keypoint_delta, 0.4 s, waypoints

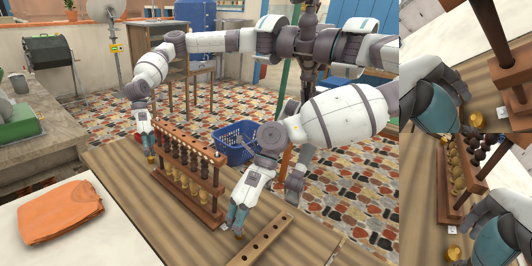R -215 548 848, 0 100 0, 24 0 -97, 48, tips 21 24 153, 34 92 155, 9 92 154. L 124 547 472, 0 100 0, 55 0 84, 47, tips 21 -24 154, 33 -92 155, 9 -92 154. Base. Camera 623, 0 49 87, 100 0 0

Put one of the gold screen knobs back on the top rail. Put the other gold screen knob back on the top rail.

R500502499501500496499500505t500504500i500497500m500497500 L500502499498501497503500505t500497500i500503500m500503501 B500500500
